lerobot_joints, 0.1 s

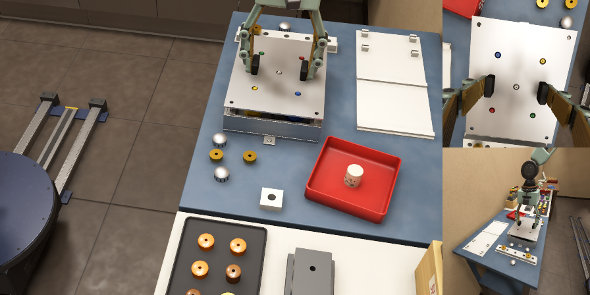R joints -4 54 89 0 37 -86, 902 65 91, 0 0 -100, -100 0 0, 117. Torso joints 227. Camera 916 -806 782, -10 66 -74, 99 17 1
{"j1.pos": -4.3, "j2.pos": 54.1, "j3.pos": 88.5, "j4.pos": 0.0, "j5.pos": 37.3, "j6.pos": -85.6, "grip.pos": 67, "t1.pos": 227.0}

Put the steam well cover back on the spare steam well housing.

{"j1.pos": -4.3, "j2.pos": 54.3, "j3.pos": 88.6, "j4.pos": 0.0, "j5.pos": 37.0, "j6.pos": -85.6, "grip.pos": 61, "t1.pos": 227.1}
